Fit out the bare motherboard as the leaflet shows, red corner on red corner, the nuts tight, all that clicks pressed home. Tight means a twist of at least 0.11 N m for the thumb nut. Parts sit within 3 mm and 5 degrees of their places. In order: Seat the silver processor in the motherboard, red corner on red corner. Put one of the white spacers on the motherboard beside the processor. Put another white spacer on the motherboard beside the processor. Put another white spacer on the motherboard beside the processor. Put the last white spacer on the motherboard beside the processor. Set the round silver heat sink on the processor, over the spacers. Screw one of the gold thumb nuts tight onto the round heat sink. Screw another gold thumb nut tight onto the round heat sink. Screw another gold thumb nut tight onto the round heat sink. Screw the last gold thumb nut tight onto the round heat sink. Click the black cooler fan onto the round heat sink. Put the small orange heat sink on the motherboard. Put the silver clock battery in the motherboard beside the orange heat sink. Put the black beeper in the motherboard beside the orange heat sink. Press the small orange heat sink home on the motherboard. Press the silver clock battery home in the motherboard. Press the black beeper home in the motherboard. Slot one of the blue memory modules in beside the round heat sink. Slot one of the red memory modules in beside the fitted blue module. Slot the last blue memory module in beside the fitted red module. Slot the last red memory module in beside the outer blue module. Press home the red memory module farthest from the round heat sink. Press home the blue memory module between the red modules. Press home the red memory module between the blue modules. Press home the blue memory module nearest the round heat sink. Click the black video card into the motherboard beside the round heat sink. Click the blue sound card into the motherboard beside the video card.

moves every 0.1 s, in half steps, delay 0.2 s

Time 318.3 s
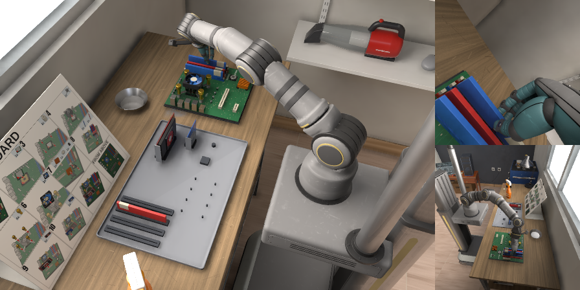C549 R499715532518598495530499595003t513531604i520546605m506547605e529650445

R500514500
R500514500
hold
hold
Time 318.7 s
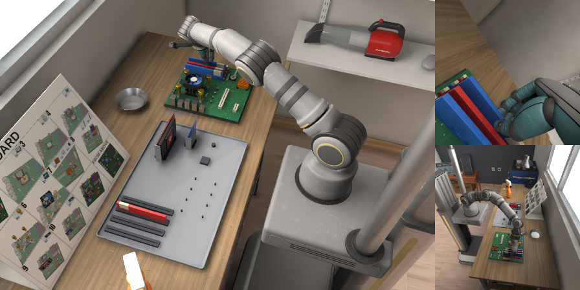C549 R499717532518598495530499595003t513531604i520546605m506547605e529651445

hold
R499512497501502498500t501512496i498494498m499494498
R500514496t503523489i497489495m499489494
R499520495t505533481i496483492m498483491
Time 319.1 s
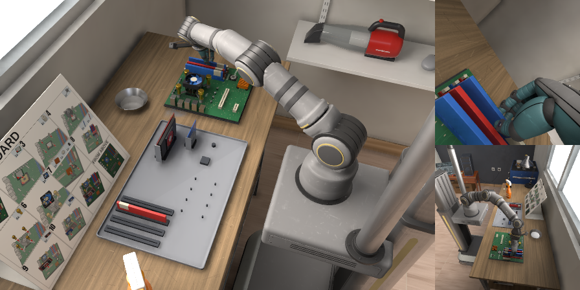C549 R499718532518598496530499595002t512532604i520546605m506547605e528651446

R499526495i496482491m498483490
R499532495
R499538495
R499542495t506532481
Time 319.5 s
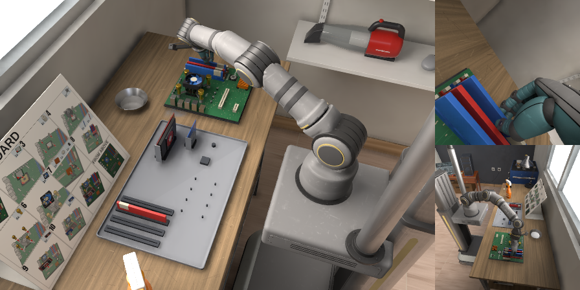C549 R499718532518598497531497595000t512533603i520546605m506547605e528652445

R499542495
R499542495
R499536495
R500528496
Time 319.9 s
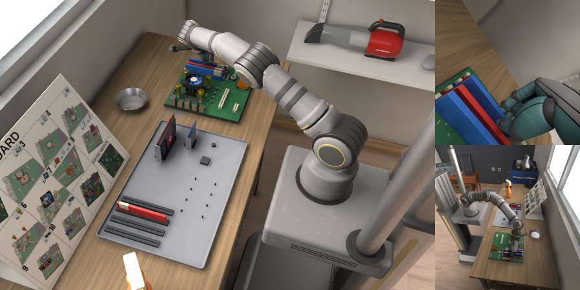C549 R499720531518598497531497595000t512534603i520546605m506547605e528653445

R499518497
R499508497
R501502498
R501502498
hold
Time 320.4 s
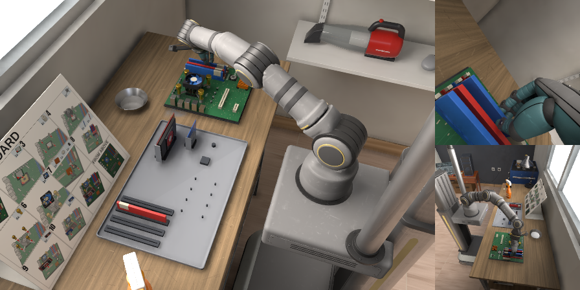C549 R499720531518598497531497595000t512534603i520546605m506547605e528652445

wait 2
Rt502518492i498491496m499491495
Rt499500500i500499500m500499500
Rt500499500i500501500m500501500
R498504499t500499500i500501500m499501500
